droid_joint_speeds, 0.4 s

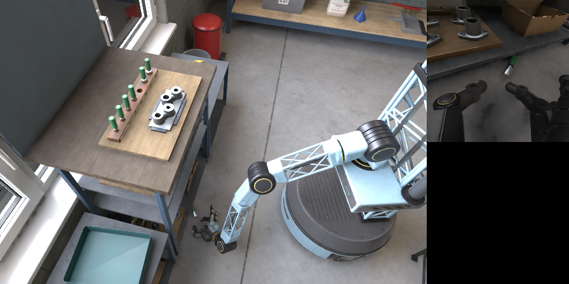R joints -4 107 24 60 59 -66 58, 816 32 43, 51 -64 -57, -74 -66 8, 38, tips 0 -35 175, 30 122 159, 0 26 177, -30 122 160. Torso joints 149. Base. Camera 799 678 1771, -5 -58 -81, -100 6 2

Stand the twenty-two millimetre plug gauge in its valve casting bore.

[0.00, -0.02, 0.00, 0.02, 0.00, 0.00, 0.01, 0.74, 0.000, 0.004, 0.000, 0.000, 0.001, 0.001, 0.000, 0.003, -0.001, 0.000, -0.006, 0.007, -0.017, 0.000, 0.000, 0.000]
